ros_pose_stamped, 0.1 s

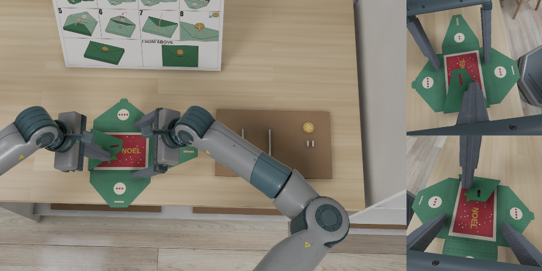R 593 -304 17, 20 53 -82, 93 -36 0, 122. L 596 -220 54, -13 -35 -93, -93 36 0, 0. Base. Camera 219 -338 1335, 26 -10 -96, -35 -94 0
right_pose: {position: {x: 0.5929, y: -0.3039, z: 0.0175}, orientation: {x: -0.785, y: -0.542, z: -0.247, w: 0.170}}
right_gripper: {position: 0.1217}
left_pose: {position: {x: 0.5964, y: -0.2202, z: 0.0543}, orientation: {x: 0.557, y: -0.808, z: 0.108, w: 0.156}}
left_gripper: {position: 0.0000}
base: {forward: 0.0000, left: 0.0000, turn_left: 0.000}

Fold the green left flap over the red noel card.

right_pose: {position: {x: 0.5925, y: -0.3044, z: 0.0095}, orientation: {x: -0.787, y: -0.542, z: -0.241, w: 0.166}}
right_gripper: {position: 0.1218}
left_pose: {position: {x: 0.5876, y: -0.2279, z: 0.0375}, orientation: {x: 0.547, y: -0.794, z: 0.150, w: 0.216}}
base: {forward: 0.0000, left: -0.0001, turn_left: 0.000}
